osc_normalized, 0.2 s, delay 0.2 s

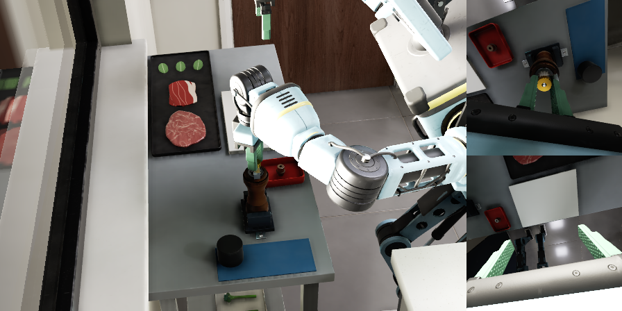R 465 -248 319, 1 0 -100, 0 -100 0, 110. L 536 122 179, -1 -1 -100, 50 87 -1, 22. Camera 656 1341 1235, -4 -76 -65, -99 10 -5

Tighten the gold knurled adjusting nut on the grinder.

[0.000, 0.000, 0.000, 0.000, 0.000, 0.000, -1.00, 0.000, 0.000, 0.000, 0.000, 0.000, 0.000, 0.27]
